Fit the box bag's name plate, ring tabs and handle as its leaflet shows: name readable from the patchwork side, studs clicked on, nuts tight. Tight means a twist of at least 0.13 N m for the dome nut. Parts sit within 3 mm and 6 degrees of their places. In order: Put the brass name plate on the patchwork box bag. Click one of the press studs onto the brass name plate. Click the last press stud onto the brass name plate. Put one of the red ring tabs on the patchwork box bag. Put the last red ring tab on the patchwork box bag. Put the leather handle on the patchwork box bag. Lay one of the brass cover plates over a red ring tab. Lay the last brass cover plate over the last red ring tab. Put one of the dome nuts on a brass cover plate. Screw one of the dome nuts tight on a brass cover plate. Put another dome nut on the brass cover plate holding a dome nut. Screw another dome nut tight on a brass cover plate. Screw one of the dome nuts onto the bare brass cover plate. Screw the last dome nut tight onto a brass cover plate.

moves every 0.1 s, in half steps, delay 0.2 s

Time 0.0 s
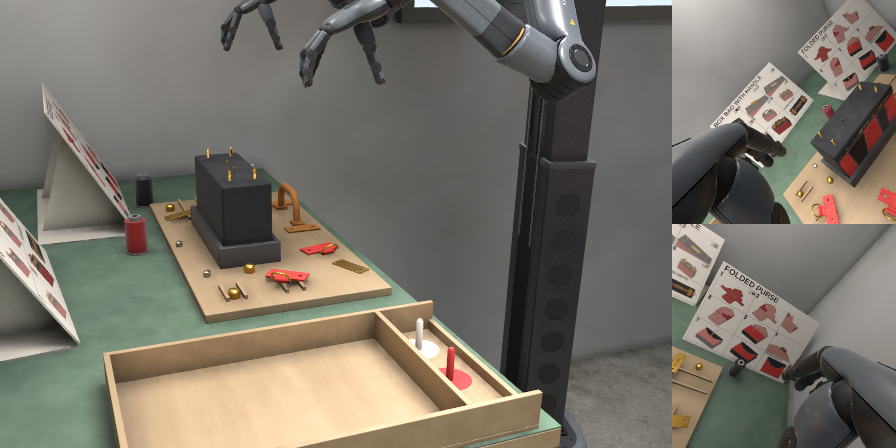C519 R451539689499600499400499492096t517487622i529606624m506607625r482607621e525521761 L503540557500600500600500508096t517513622i529394623m506393625r482393621e599540580

hold
B502500504
B507500514
B513500529
R495502496 L497502497 B519501544
L496504494 B524501555
B529502563
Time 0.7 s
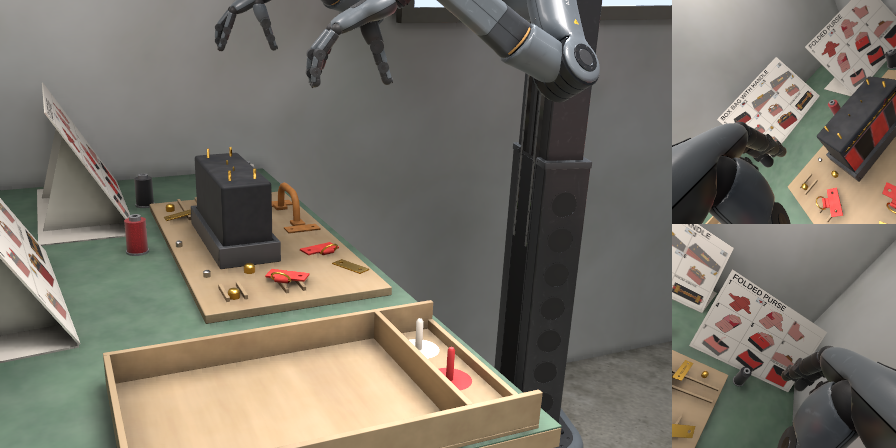C519 R447539681499600499401499486096t517487622i529606624m506607625r482607621e519521758 L507540552500600500599500513096t517513622i529394623m506393625r482393621e600540580

R498500495 L500502496 B532502568
B533502572
B533502571
B533502570
R503500499 B531502565
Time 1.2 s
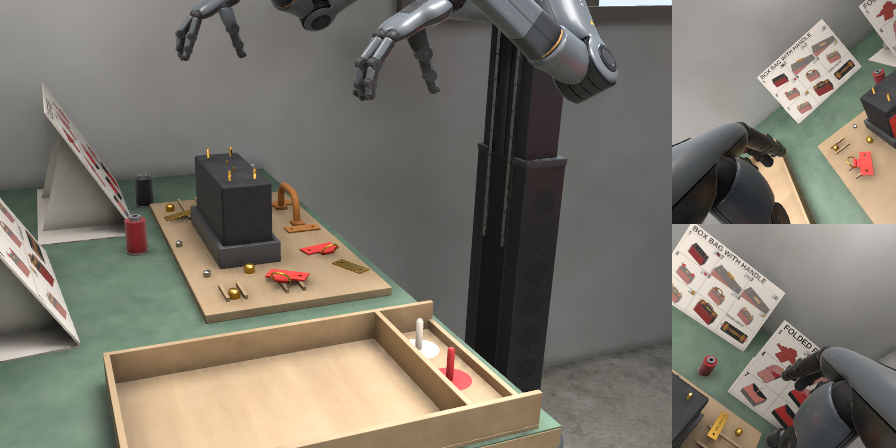C519 R435539637500600499408500462096t517487622i529606624m506607625r482607621e486521732 L525540528500600500593500538096t517513622i529394623m506393625r482393621e609540579

B527502558
B522501547
B516501533
R503496508 L502496505 B509501519
B503501507
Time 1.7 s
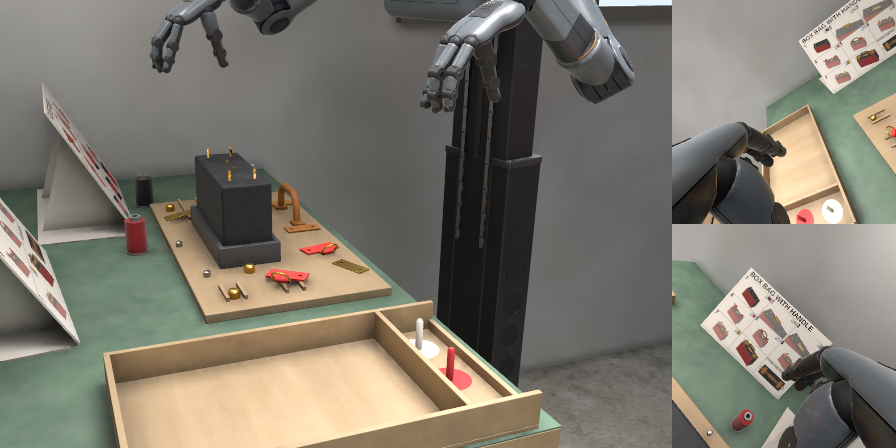C519 R434540595500600500419500441096t517487622i529606623m506607625r482607621e460521696 L547541510500600500581500558096t517513622i529394623m506393625r482393621e617540580

R500498509 L499496506
R499498506
hold
hold
hold
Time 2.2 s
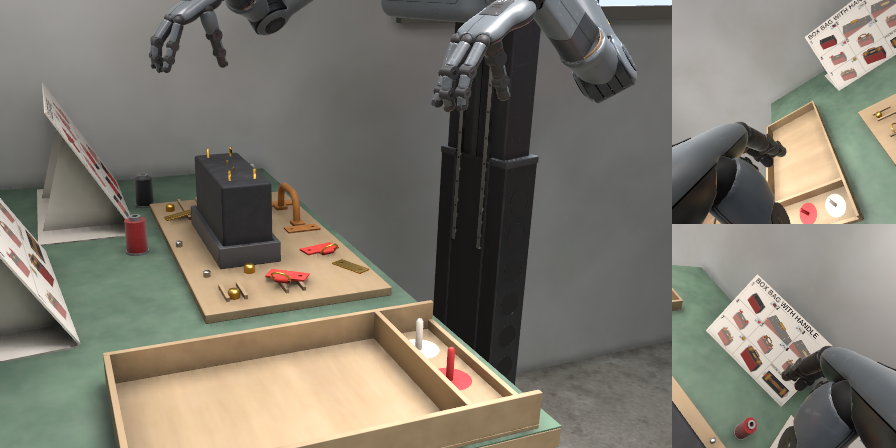C519 R434539595500600499420499440096t517487622i529606623m506607625r482607621e459521695 L548540510500600500581500559096t517513622i529394623m506393625r482393621e617540580

hold
hold
B500500500
hold
R503500499498500499500
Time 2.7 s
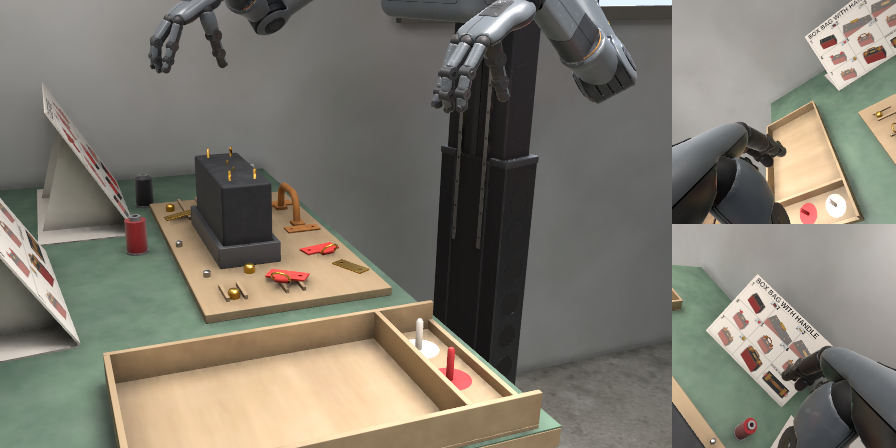C519 R434539595500600499420499440096t517487622i529606623m506607625r482607621e459521695 L548540510500600500581500559096t517513622i529394623m506393625r482393621e617540580

R509502495495498496500
R515502496491498491500e500498511
R521502497488498488500e496496518
R528500495485496484500e498498519
R536498494482496481500e499498522
